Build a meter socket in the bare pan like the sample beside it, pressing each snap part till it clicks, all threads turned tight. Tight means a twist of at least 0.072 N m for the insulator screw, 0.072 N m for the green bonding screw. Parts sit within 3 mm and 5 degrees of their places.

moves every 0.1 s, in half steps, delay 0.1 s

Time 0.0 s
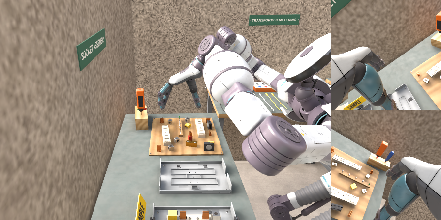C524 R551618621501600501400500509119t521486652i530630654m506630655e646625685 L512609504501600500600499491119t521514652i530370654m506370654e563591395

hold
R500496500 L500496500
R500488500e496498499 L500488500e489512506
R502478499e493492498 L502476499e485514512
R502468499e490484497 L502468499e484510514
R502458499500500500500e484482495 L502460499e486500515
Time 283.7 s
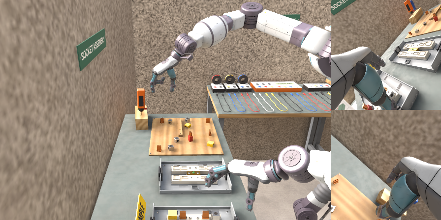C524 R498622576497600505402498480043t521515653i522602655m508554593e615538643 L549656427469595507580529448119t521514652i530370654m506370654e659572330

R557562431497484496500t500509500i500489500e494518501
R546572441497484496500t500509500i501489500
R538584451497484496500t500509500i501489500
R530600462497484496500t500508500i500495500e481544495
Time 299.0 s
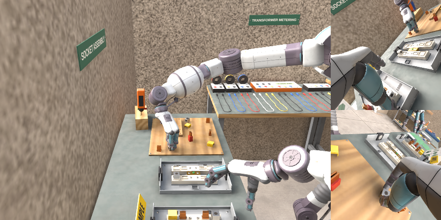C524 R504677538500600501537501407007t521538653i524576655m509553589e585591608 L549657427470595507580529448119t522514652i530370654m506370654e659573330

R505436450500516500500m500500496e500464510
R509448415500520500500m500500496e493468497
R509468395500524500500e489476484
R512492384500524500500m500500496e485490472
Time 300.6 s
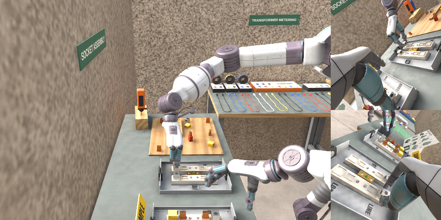C524 R508671493500600501501501400008t521538653i524576654m509555578e578586596 L549657427470595507580529448119t521514652i530370654m506370654e659573330

hold
hold
hold
R502502500500502502500
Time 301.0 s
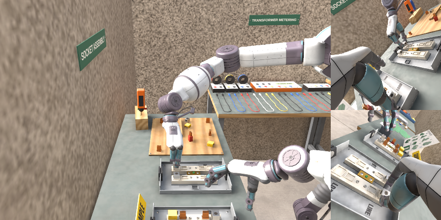C524 R508671493500600501501501400008t521538653i524576654m509555578e578586596 L549657427470595507580529448119t522514652i530370654m506370654e659573330

R504504499501504504500
R504506499501504504500
R502506500
R500508500
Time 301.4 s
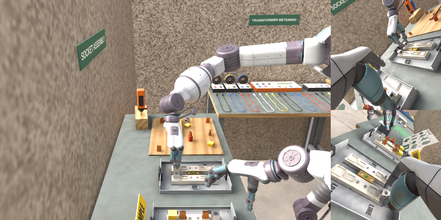C524 R509672493498600501499501400008t521538653i524576654m509555578e579585597 L549657427470595507580529448119t521514652i530370654m506370654e659573330

R500508500
R500506500
R500504500
hold
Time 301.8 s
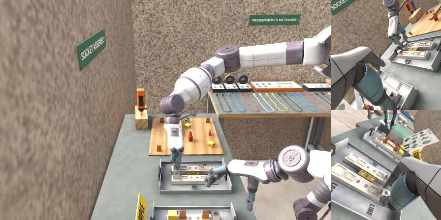C524 R509673493498600501499501400008t521538653i524576655m509555578e579586597 L549657427470595507580529448119t521514652i530370654m506370654e659573330

hold
R502502502498502502500t501510498i501491498m500500501
R502502502495504505500t502521494i503480493m500500503
R501504504t504533488i506468487
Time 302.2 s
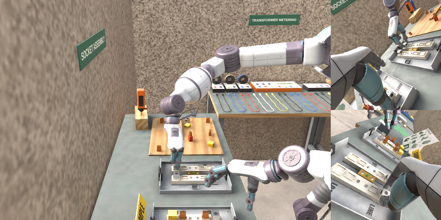C524 R509673493497600500497500400007t521539653i524575655m509555579e579586598 L549657427470595507580529448119t521514652i530370654m506370654e659573330

R500506502t505535486i507466484m500500501
R500510500i507465484m500500499
R500514500
R500520500m500500498
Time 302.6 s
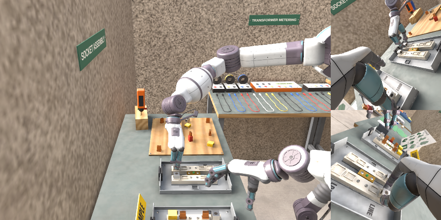C524 R509674493496600499497499400005t521540652i524575655m509555580e580587599 L549657427469595507580529448119t521514652i530370654m506370654e659573330

R500526500e499508494
R500532500
R500536500
R500536500
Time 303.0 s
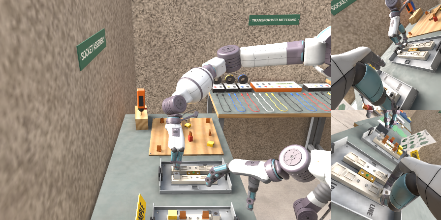C524 R509674493495600499496498400005t521540652i524575654m509555579e580587598 L550657427469595507580529448119t521514652i530370654m506370654e659573330

R500536502
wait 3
R500524500
R500514500
R500506500
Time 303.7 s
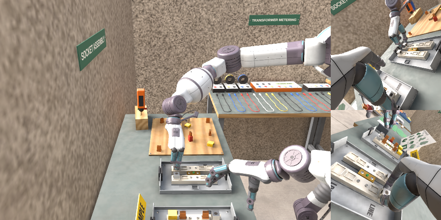C524 R509674493495600498496498400005t521540652i524575654m509555579e580587598 L550657427469595507580529448119t521514652i530370654m506370654e659573330

R500500500
R500500500
hold
R500500500
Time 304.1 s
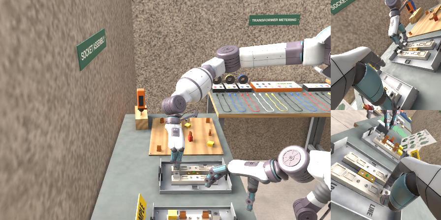C524 R509674493496600499497499400005t521540652i524575654m509555579e580587599 L549657427470595507580529448119t521514652i530370654m506370654e659573330

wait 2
R500498502t502518495i503482494
Rt499500500i500499500
R500494500t500499500i500501500
R500488500
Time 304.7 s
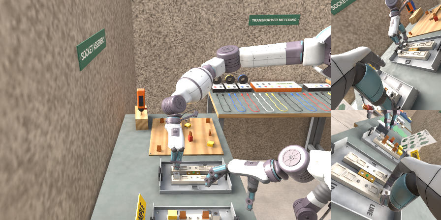C524 R509674493496600499497499400006t521539653i524576655m509555579e580587599 L549657427469595507580529448119t521514652i530370654m506370654e659573330

R500482500t500500499i500500499e498482500
R500474502t500499500
R500458502t500495500i499504500m500500501
R507444507500504498500t500492500i499509500m500500502
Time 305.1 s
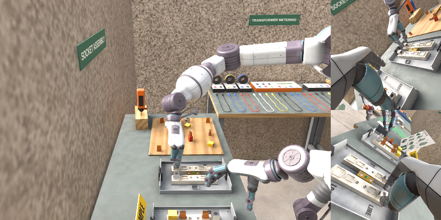C524 R509670493496600499497499400008t521538652i524577654m509555579e580584599 L549656427469595507580529448119t522514652i530370654m506370654e659572330

R528452533500508498500t501492500i499509500m500499509e517458550
R551472566500514498500i499506500m500499511e535456583
R567494588500516498500t501498501m500499509
R571498591500518498500t500499501m500500503
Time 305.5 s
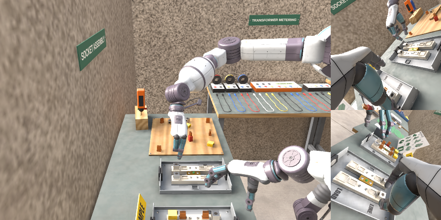C524 R515661501496600499490499401021t521529652i522586654m509554588e586575614 L549657426470595507580529448119t521514652i530370654m506370654e659573330

R571500589501518496500m499500503e561470593
R571502587501518496500e565470588
R569502587501516496500e568472583
R569502589499516496500m500501502e574478582
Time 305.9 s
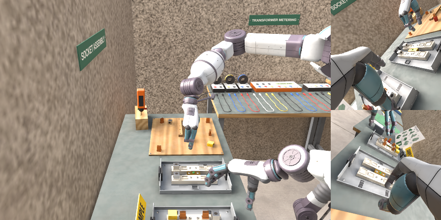C524 R528661517497600500479499402022t521528653i522587655m508554591e595570628 L549656427469595507580529448119t521514652i530370654m506370654e659572330

R569500589499518496500
R569502589502518498500
R571508589502518498500
R564512584502516498500e583494564
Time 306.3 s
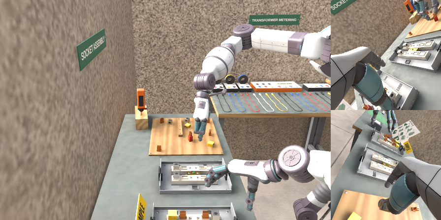C524 R542661534499600500467500406022t521528653i522587655m508555593e611566644 L549657427470595507580529448119t521514652i530370654m506370654e659572330

R550532562501514496500e559502544
R531546537499510496500e530512521
R513540518500508498500
R504524509
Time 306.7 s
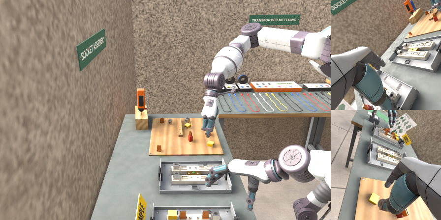C524 R553667548500600500457500410022t521528653i522587655m508555593e624567654 L549657427469595507580529448119t521514652i530370654m506370654e659573330

hold
R502504502
hold
hold
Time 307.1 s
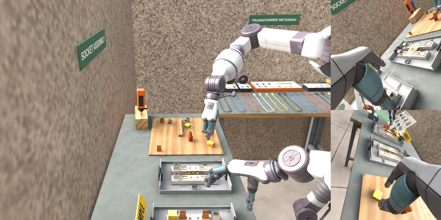C524 R553669548500600500456500410022t521528653i522587655m508555593e624568654 L549657427470595507580529448119t521514652i530370654m506370654e659573330

hold
R503518491
R506532487
R506542489502500498500
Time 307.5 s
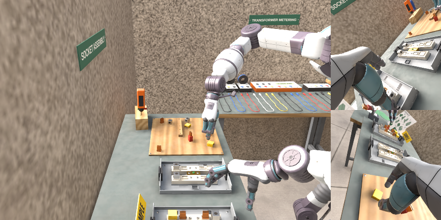C524 R554671548500600500456500410022t521528653i522587655m508555593e623569653 L549657427470595507580529448119t521514652i530370654m506370654e659573330

R501534496
R500530500
R500522500
R500514500
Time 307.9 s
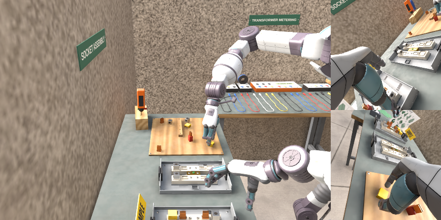C524 R554678547501600501456502410022t521528653i522587655m508555593e621572652 L549657427470595507580529448119t521514652i530370654m506370654e659573330

R500508500
hold
hold
hold
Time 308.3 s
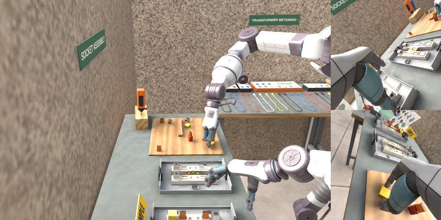C524 R554679547501600501456501410022t521528653i522587655m508555593e621573652 L549657427470595507580529448119t522514652i530370654m506370654e659573330

Rt500502500i500499500
Rt500506500i500496500
hold
Rt500505500i501496500
Rt500504500i501496500
Rt500504500i501496500
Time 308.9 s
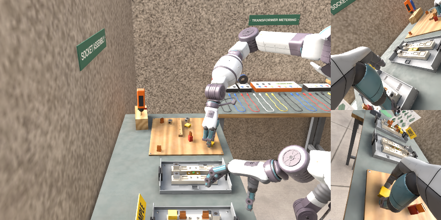C524 R554679547501600501456501410015t522534653i523583655m508555593e621573652 L549657427470595507580529448119t521514652i530370654m506370654e659573330

Rt500504500i500496500
Rt500503499i500498499m500500499
Rt500508498i500493498m500500497
Rt501513496i502488496m500499496
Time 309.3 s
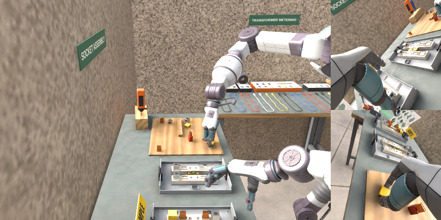C524 R554679547501600501456501410011t522537653i523581654m508555592e621573652 L549657427470595507580529448119t522514652i530370654m506370654e659573330

R500498500t501513496i502487497m500500496
R500480498500498500500t501513497i502487497m500500496e500486502
R497458494500496500500m500500496e503476504
R487434482500490500500m500500496e493470495
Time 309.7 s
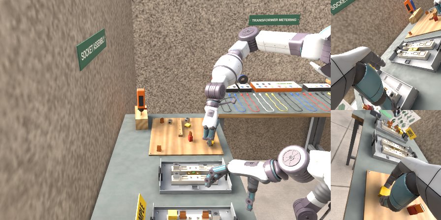C524 R554676547501600501457501410010t521538653i523580654m509555587e621571652 L549657427470595507580529448119t522514652i530370654m506370654e659573330

R472426467500486500500t502513496m500500496e477472484
R454438445500482500500e449480463
R441460429500482498500m500500496e429494446
R430476417500482500500e419504431
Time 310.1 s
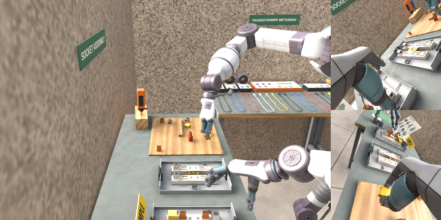C524 R548664539500600501466501406009t521538653i523580655m509555583e617567649 L549657427470595507580529448119t522514652i530370654m506370654e659573330

R428488415500482500500m500500496e419514425
R430498415500482500500e423520420
R430498417498482500500e426524418
R430500417498482502500e432526415
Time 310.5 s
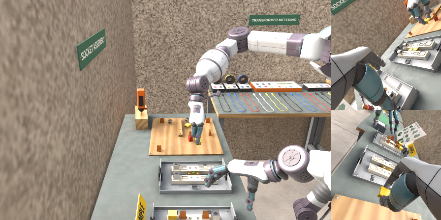C524 R531662520501600501480501402009t521538653i523580655m509555579e597570630 L549657427470595506580529448119t521514652i530370654m506370654e659573330

R428502417500482502500e435528410
R428498415500482502500e438528405
R430502415500482500500e441530401
R435504420500484502500e450530403
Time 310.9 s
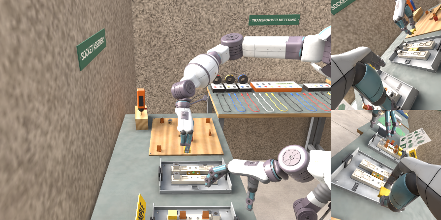C524 R517662504501600501493501400009t521538653i523580655m509555579e584576611 L549657427470595506580529448119t522514652i530370654m506370654e659573330

R441504429500486502500e459526408
R461520454500490502500e474526434
R480530477498494502500e487524462
R493528495e496518487
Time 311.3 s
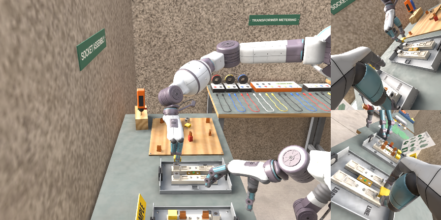C524 R508666493501600501501501400009t521538653i523580655m509555579e578582597 L549657426470595507580529448119t521514652i530370654m506370654e659573330

R498514500500498502500
R500506500
R500504498500500500500
hold
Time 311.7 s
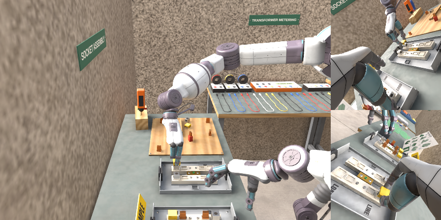C524 R508667493500600501502501400009t521538653i523580655m509555579e578583596 L549657427470595507580529448119t522514652i530370654m506370654e659573330

hold
hold
hold
hold
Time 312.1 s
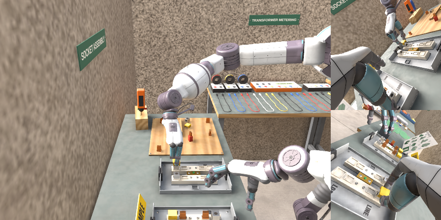C524 R508668493500600501501501400009t521538653i523580655m509555579e578583596 L549657427470595507580529448119t521514652i530370654m506370654e659573330

R500500502495506497500
R499502504493510493500
R497506505493508493500
R498508502
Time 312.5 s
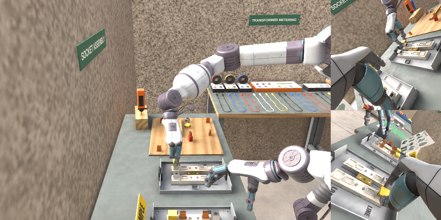C524 R508668494503600498497498400009t521538653i523580655m509555579e579584597 L549657427470595507580529448119t521514652i530370654m506370654e659573330

R500508500
R500510498
R500510500
R500510500
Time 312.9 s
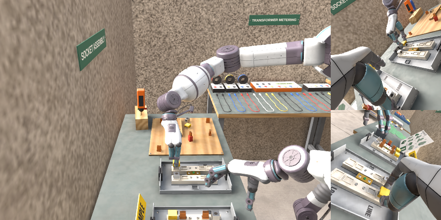C524 R508670494504600497496497400009t521538653i523580655m509555579e579586597 L549657427470595507580529448119t522514652i530370654m506370654e659573330

R500510500
R500510500
hold
hold
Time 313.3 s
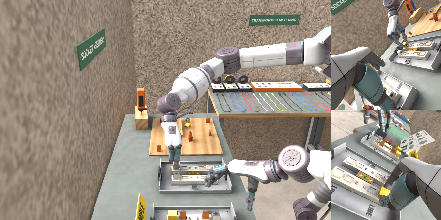C524 R508672494504600496497497400009t521538653i523580655m509555579e579588596 L549657427470595507580529448119t521514652i530370654m506370654e659573330

hold
Rt501509498i501490497m500501500
Rt500503499i500497499
Rt500499500i500501500m500499500
Rm500499500
Rt500499500i500501500
hold
Rt500497500i500502500
Ri500503500
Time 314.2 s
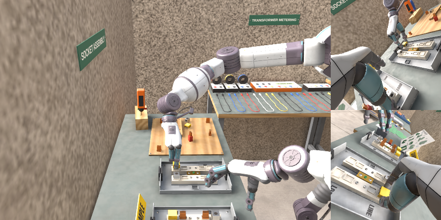C524 R508672494504600497497497400013t521536653i523583655m509554579e579588596 L549657427470595507580529448119t522514652i530370654m506370654e659573330

Ri500502500
Rt501498500m500500506
Rm500499508
R500498500t500498500m500500511
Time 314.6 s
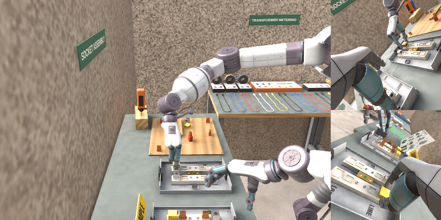C524 R508672494504600497497497400016t521533653i523585655m509554580e579588596 L549657427470595507580529448119t522514652i530370654m506370654e659573330

R500496500
R500490500m500500503
R500484500m500500503
R500480500
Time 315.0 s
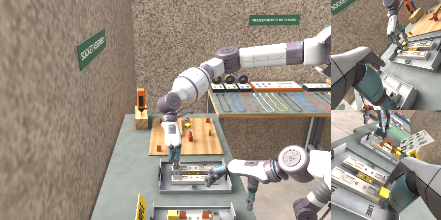C524 R508671494504600497497497400018t521531653i523585655m509554590e579587597 L549657427470595507580529448119t522514652i530370654m506370654e659573330

R501480504e499480504
R502486524505500503500m500501501
R502492542509500506500
R503502538509500506500
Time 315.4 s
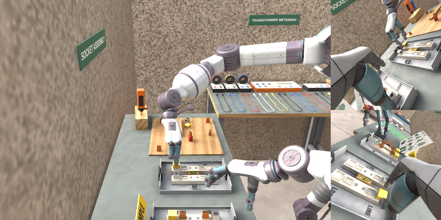C524 R508667495503600498497498400018t521531653i523585655m509554592e579584598 L549657427469595507580529448119t521514652i530370654m506370654e659573330

R503510516
R500512502
R500512498
R500520500
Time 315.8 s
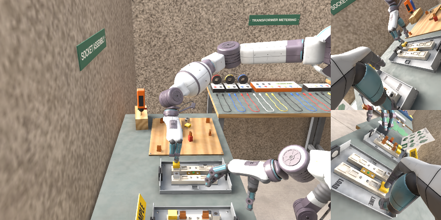C524 R508668500500600501497501400018t521531653i523584654m509554593e580582601 L549657427470595507580529448119t522514652i530370654m506370654e659573330

R500528500i499501501
R500538502i499502501
R499546504i499504501
R499546506
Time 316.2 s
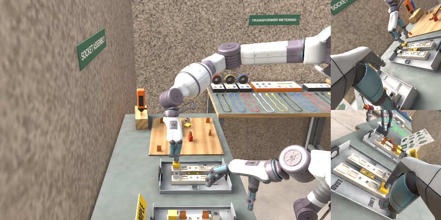C524 R508669499500600500497500400016t521531653i523581654m509554593e581584601 L550656427469595507580529448119t521514652i530370654m506370654e659573330

Ri498507502
R501530506i498508503e495496497
R501516506i498509503e495486497
R501502506i498509503e496482499
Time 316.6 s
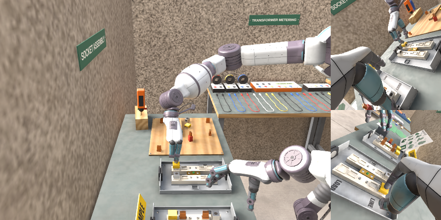C524 R508669499500600498496498400016t521531653i523581654m509555593e581584602 L550657427470595507580529448119t521514652i530370654m506370654e659573330

R498492502i498509502e497480496
R500492498e497484496
R499492496e497488494
Ri500497499e500494498
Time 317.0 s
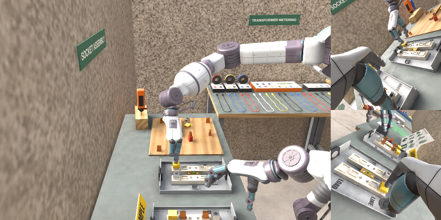C524 R508668500500600501497501400021t521531653i522590656m509555593e580582602 L549657427470595507580529448119t521514652i530370654m506370654e659573330

Ri501495499
Ri501495499
hold
hold
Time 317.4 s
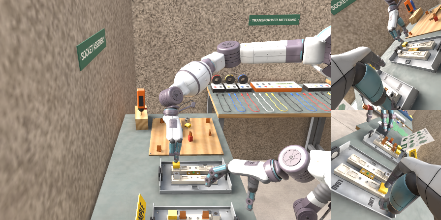C524 R508667500500600502497502400019t521531653i522586655m509555593e580581601 L549657427469595507580529448119t522514652i530370654m506370654e659573330

R500504500
hold
hold
hold
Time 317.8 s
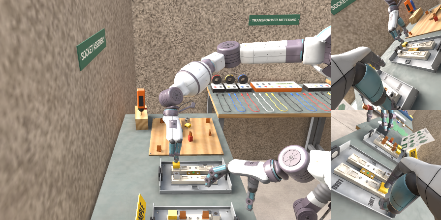C524 R508667500500600502497502400019t521531653i523585655m509555593e580582601 L549657427469595507580529448119t522514652i530370654m506370654e659573330

R500500500t500499501i500501500
R500498500
R500494500t500499500
R500490500
R500484502
R500476502
